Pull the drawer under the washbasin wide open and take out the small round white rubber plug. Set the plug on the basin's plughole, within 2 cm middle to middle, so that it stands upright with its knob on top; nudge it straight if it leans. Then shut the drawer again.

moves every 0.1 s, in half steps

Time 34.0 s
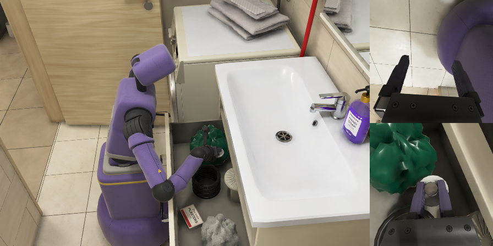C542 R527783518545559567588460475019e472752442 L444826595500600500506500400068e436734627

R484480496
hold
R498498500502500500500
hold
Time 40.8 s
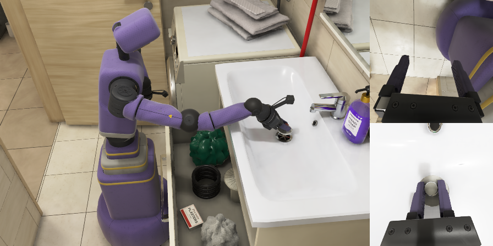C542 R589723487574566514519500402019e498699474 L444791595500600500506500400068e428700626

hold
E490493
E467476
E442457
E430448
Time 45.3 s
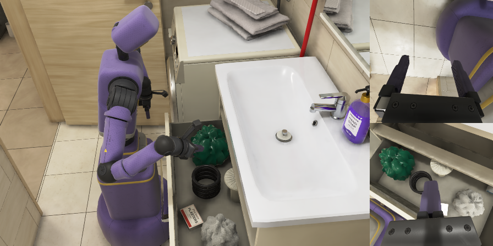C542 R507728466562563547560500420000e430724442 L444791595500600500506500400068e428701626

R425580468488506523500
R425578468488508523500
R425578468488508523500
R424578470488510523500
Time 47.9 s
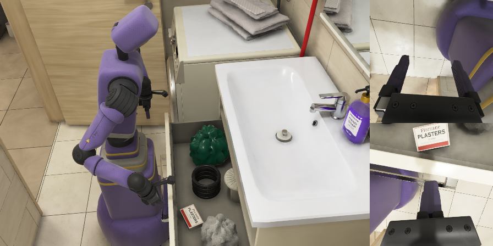C542 R471782449541590515535500406000e403727466 L444791595500600500506500400068e428701626

R530500502502500496500
R538500503503502492500
R558500504505504488500e536528499
R573500505505504486500e548534500
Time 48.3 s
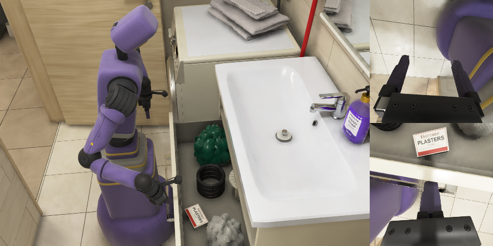C542 R480782449545588516533500406000e409732465 L444791595500600500506500400068e428701626

R587498506505506484500
R593498505507506481500
R593498505506506479500
R591498505504508480500
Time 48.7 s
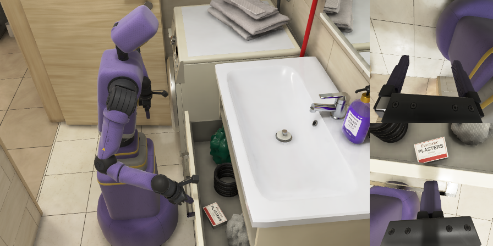C542 R498782451556581517530500405000e422738464 L444791595500600500506500400068e428701626

R591498505504508480500
R593498505507506481500
R591498505505506482500e573514513
R585498506505506482500e569510517
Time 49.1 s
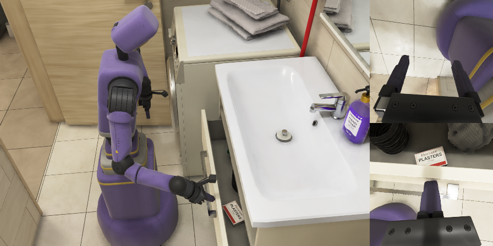C542 R521782452569571517524500403000e437742466 L444791595500600500506500400068e428701626

R571498505503506484500
R554498504501504488500
R536498501501502492500
R524498500502502494500
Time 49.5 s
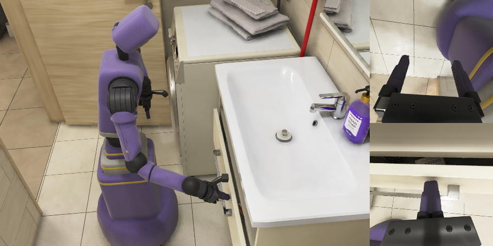C542 R534782453576563516521500402000e448742468 L444791595500600500507500400068e428701626

R512498501
hold
hold
hold
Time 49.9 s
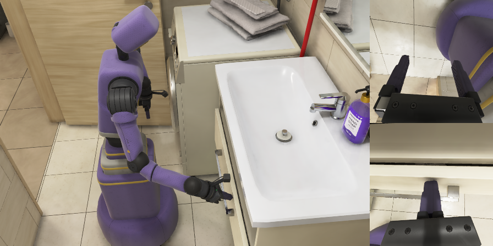C542 R536782453577562516521500402000e449742468 L444791595500600500506500400068e428701626

R466480499502500500532
R427462495502498498540
R407454493500498498540
R411456495500500500540e418494504
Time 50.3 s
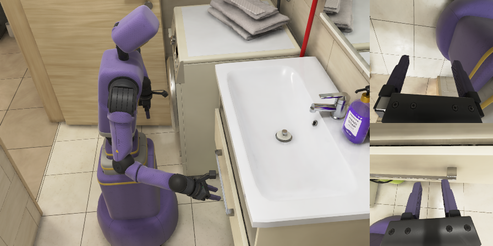C542 R521774452577562516521500402038e435742467 L444791595500600500506500400068e428701626

R444472496500500500537
hold
hold
hold
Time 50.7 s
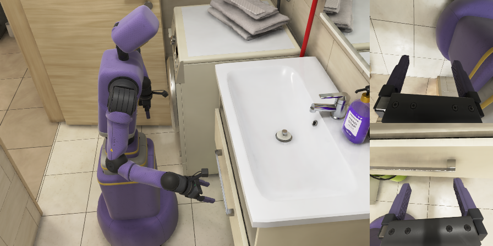C542 R516772452577562516521500402068e429742468 L444791595500600500506500400068e428701626

hold
hold
hold
hold
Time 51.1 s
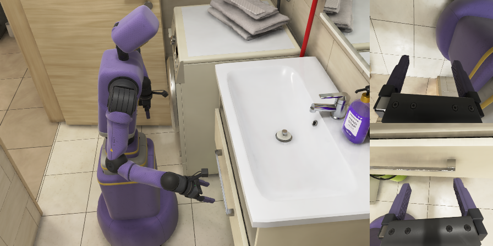C542 R516772452577562516521500402068e429742468 L444791595500600500506500400068e428701626

hold
hold
hold
hold
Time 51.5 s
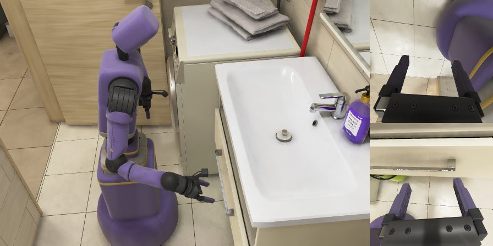C542 R516772452577562517521500402068e429742468 L444791595500600500506500400068e428701626

done
